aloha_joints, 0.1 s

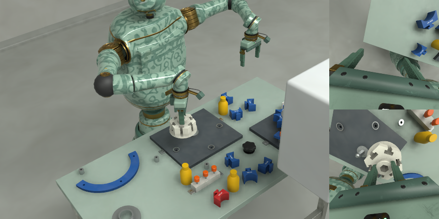R joints 109 44 -103 112 128 -100 59, 439 -188 172, 0 -1 -100, 63 -78 1, 38. L joints 116 92 -110 127 124 -109 70, 331 409 150, 0 -1 -100, 0 -100 1, 110. Torso joints 350. Base. Camera 1457 -1113 1244, -62 51 -59, 68 73 -8
[2.016, 1.603, -1.922, 2.217, 2.173, -1.896, 1.222, 1.00, 1.904, 0.772, -1.792, 1.963, 2.229, -1.751, 1.023, 0.34, 0.350, 0.000, 0.000, 0.000]

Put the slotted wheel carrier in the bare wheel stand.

[2.016, 1.605, -1.922, 2.217, 2.172, -1.895, 1.220, 1.00, 1.932, 0.657, -1.806, 2.023, 2.230, -1.697, 1.225, 0.25, 0.350, 0.000, 0.000, 0.000]
